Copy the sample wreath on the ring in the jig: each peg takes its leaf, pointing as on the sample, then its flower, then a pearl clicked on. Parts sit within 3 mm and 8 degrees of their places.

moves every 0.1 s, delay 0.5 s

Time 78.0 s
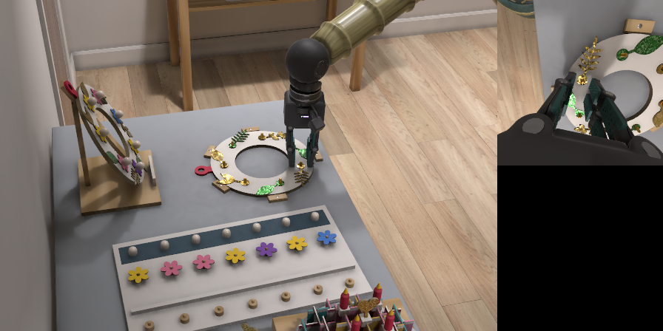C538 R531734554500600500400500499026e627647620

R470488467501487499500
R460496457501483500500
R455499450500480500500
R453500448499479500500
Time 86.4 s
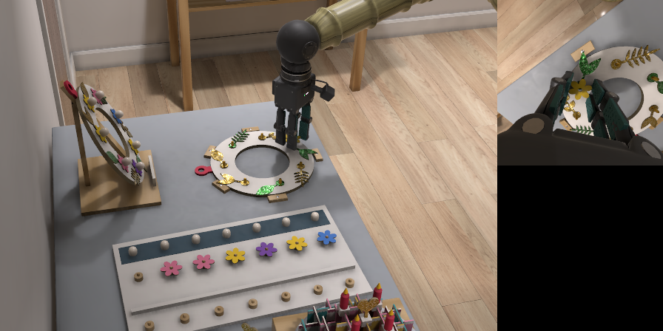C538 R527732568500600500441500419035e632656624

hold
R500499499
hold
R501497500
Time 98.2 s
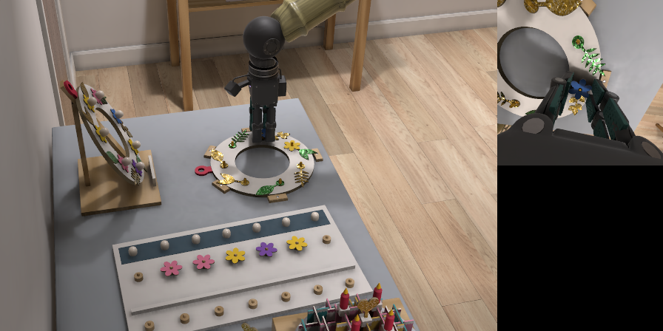C538 R510734576500600500488500599034e615628608

hold
R500499500
R500499500
hold
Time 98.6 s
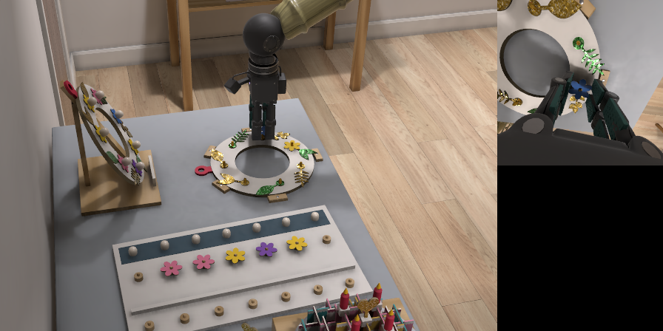C538 R510732576500600500488500599034e616627608

hold
R500501499
R500503500
R501504500
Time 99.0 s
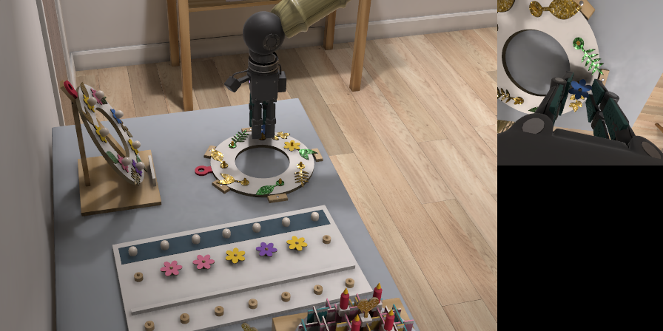C538 R510731576500600500488500599034e616627608

R501504500500499500500
R500505500
R500505500
R500504499
R500504499
hold
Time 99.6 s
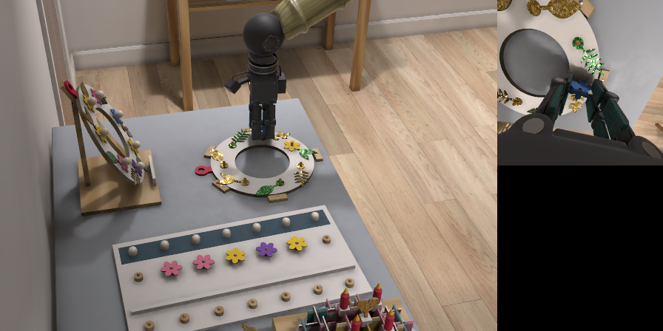C538 R510732576500600500488500599034e615627608

R500501500
hold
hold
hold
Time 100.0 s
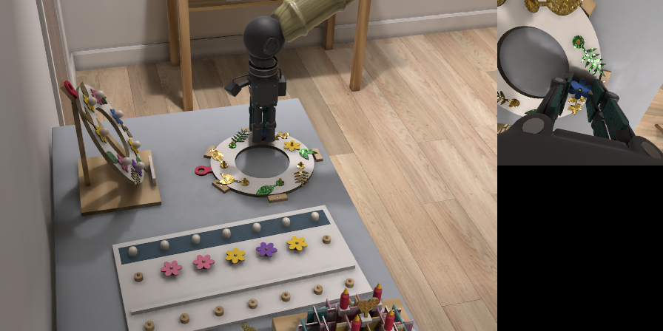C538 R510734576500600500487500599034e615628608

R500500499500500500510
R500499499500500500509
hold
hold
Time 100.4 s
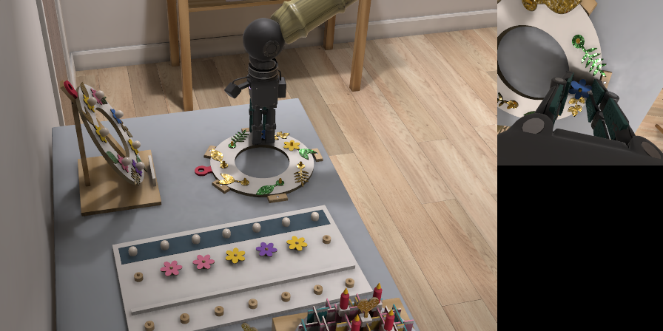C538 R510735576500600500488500599034e615628608

hold
hold
R500497499
R500492499500500500504
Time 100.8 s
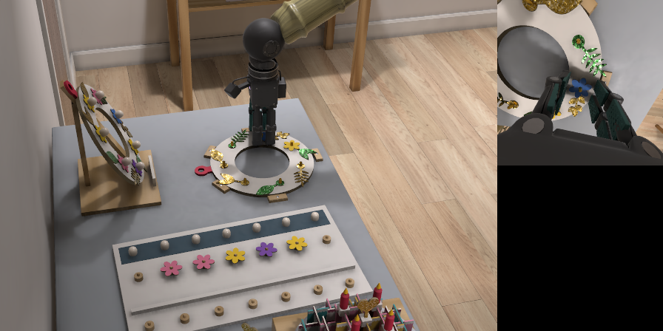C538 R510735576500600500488500599044e615628608

R500482499
R500473499
R499468493
R496469485501501500500
R491477470
R487488455500501500500
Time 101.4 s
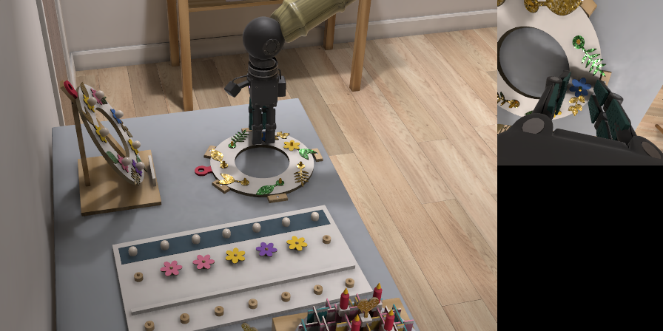C538 R510733576500600500487500599047e615628608

R483496442
R481499434500502500500
R480499431
R480500430499502500500
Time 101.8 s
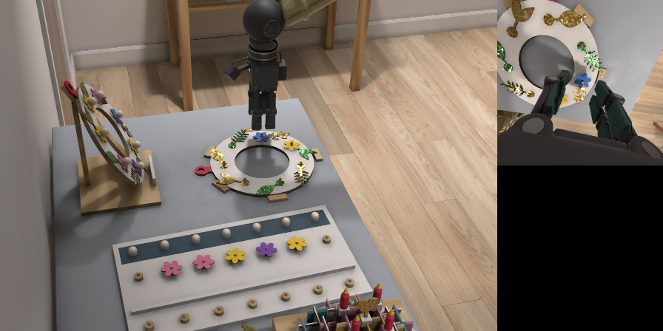C538 R509721573500600500488500599048e617623606

R480500430
R480500430499501500500
R480500430500502501500
R480500430e464493452
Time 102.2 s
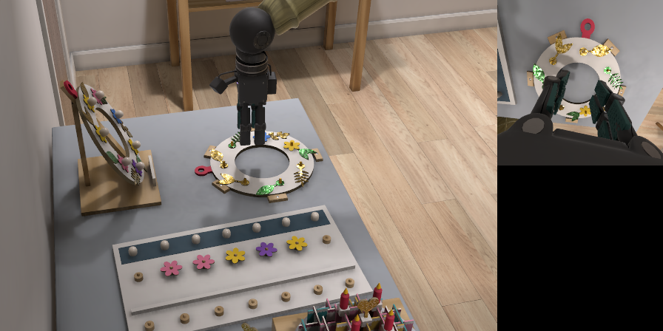C538 R503718550500600501490499599048e604616595

R480501431499501501500e465496452
R481503434499502500500e467500454
R483508443e471504459
R486512454499501501500e476507466
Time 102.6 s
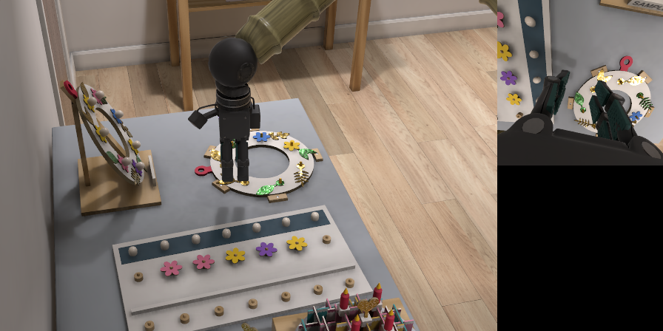C538 R495718520501600501492499600048e587611577

R491516471
R496518486
R499517496
R500514499
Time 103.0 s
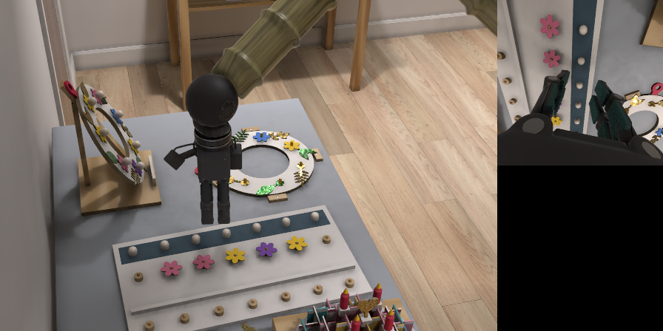C538 R487719491501600501495499600048e572609556

R500509500
R500504500
R500501500
hold
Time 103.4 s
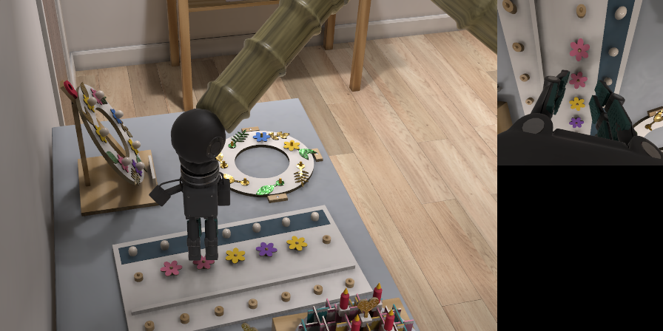C538 R484725477500600501496499600048e564613545

hold
R500503499
R500507499500499500500
R500509499
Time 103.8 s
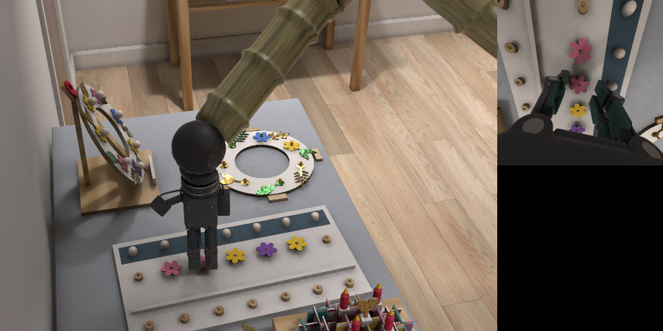C538 R483730476500600500496500600048e563615545

R500508499500499500500
R501506499
R501504500
R500502500
hold
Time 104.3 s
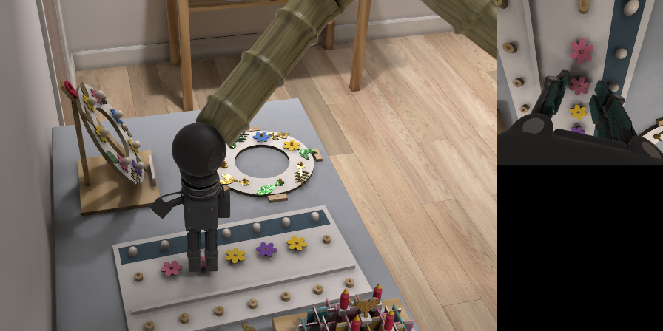C538 R483731476500600500495500600048e562615545

R500500500500500500484
hold
hold
hold
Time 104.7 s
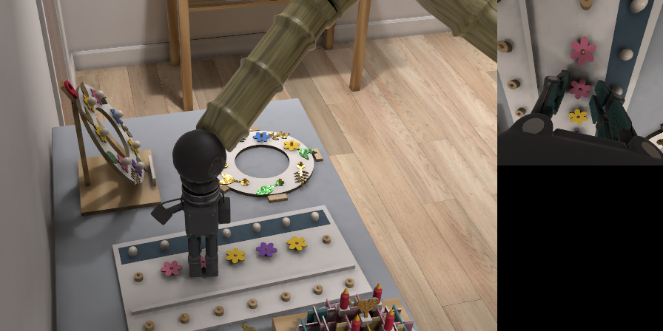C538 R483734476500600500494500600048e561617544

hold
R500499499500500500496
hold
hold
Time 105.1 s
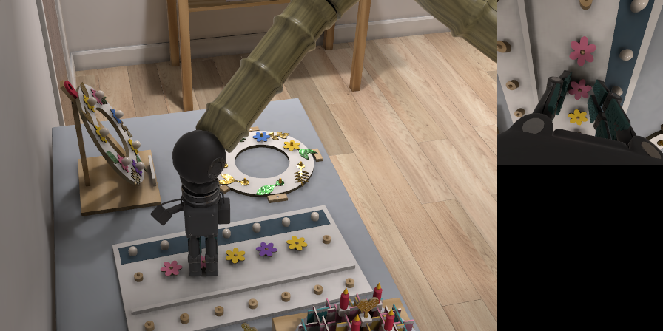C538 R483734476500600500494500600035e561617544

hold
R500498500
R500494500
R501484500
R501476500
R501471503
R501471510
R502477525500501500500
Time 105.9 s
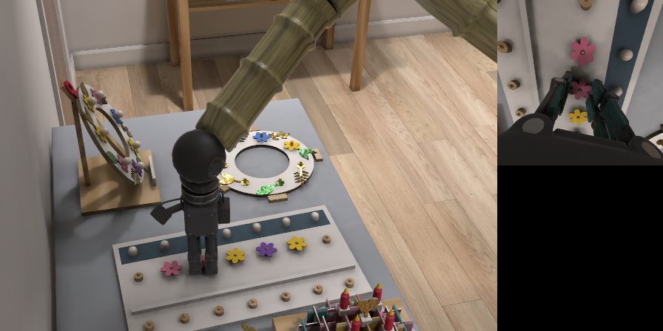C538 R483734476500600500494500600034e561617544

R504486539500502500500
R506493553500502499500e522497532
R508498562501503499500
R509499565501503500500
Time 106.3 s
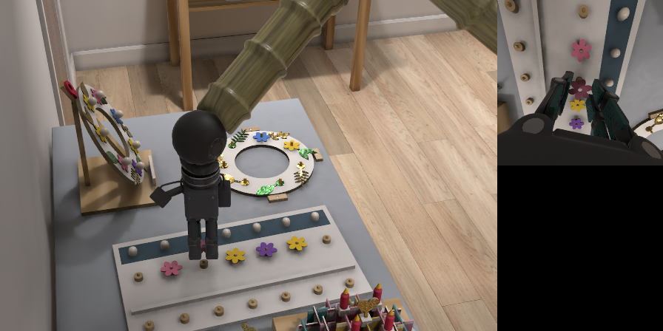C538 R484723477500600500494500600034e564613546

R509500567500503500500
R508499567500503500500
R508500568501503500500
R509500567501503500500
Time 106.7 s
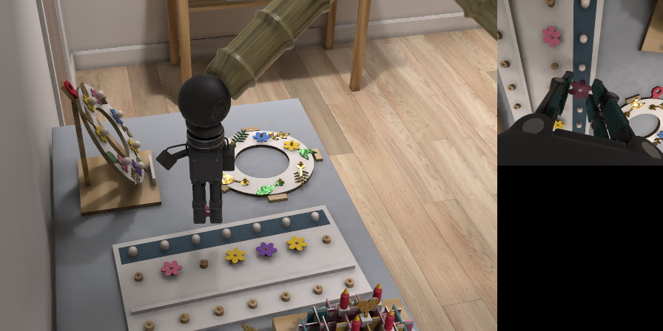C538 R485718496500600500497500600034e572610557

R509499567501503499500
R508501565501502499500
R507505561501502500500
R506510550501502500500e516510518
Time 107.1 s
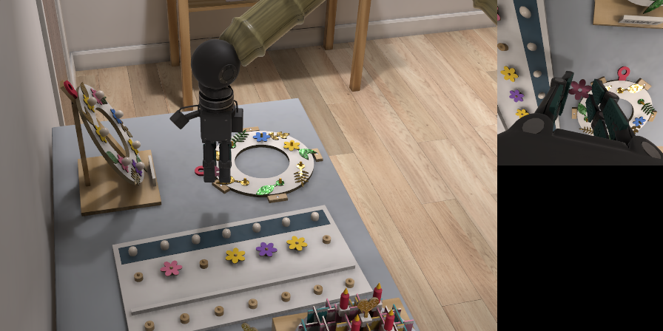C538 R489718525499600500502500600034e584612575

R505514537501502500500e509509512
R503518521e502508507
R501520509
R500518502
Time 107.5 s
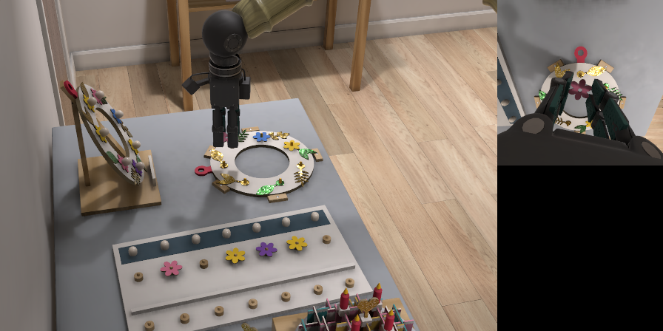C538 R492719553500600500505500600034e596617590

R500514499
R500507499
R500503499
hold
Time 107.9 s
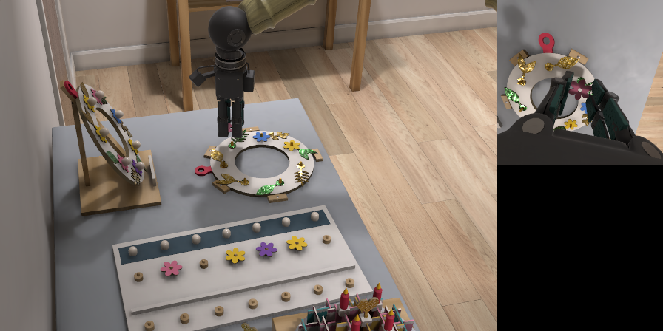C538 R493725568500600500508500600034e600622596

hold
hold
hold
hold
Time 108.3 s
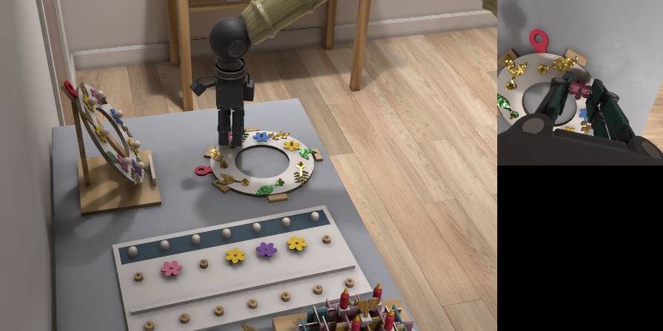C538 R493730568500600501508499600034e599624596

hold
R501499499
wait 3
R500501499
R500503499
R500504499
R501505499500499500500
R501505500
R500504500
